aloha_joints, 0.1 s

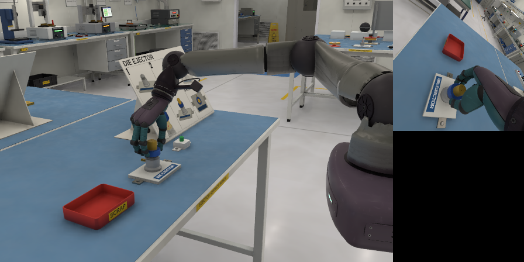R joints 67 84 83 73 -50 66 -65, 586 -185 67, 0 -2 -100, 47 88 -1, 36, tips 17 21 124, 24 72 126, 6 72 125, -10 42 56, -22 42 51. Torso joints 651. Base. Camera 232 711 444, 24 -92 -32, -97 -25 -1
[1.167, 1.460, 1.450, 1.271, -0.868, 1.160, -1.134, 0.37, 0.017, 0.021, 0.124, 0.024, 0.072, 0.126, 0.006, 0.072, 0.125, -0.010, 0.042, 0.056, -0.022, 0.042, 0.051, 0.651, 0.000, 0.000, 0.000]

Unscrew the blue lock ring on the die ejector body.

[0.953, 1.515, 1.486, 0.925, -0.836, 1.629, -1.704, 0.22, 0.018, 0.054, 0.113, 0.022, 0.054, 0.121, 0.006, 0.056, 0.119, -0.011, 0.043, 0.056, -0.021, 0.041, 0.051, 0.652, 0.000, 0.000, -0.001]
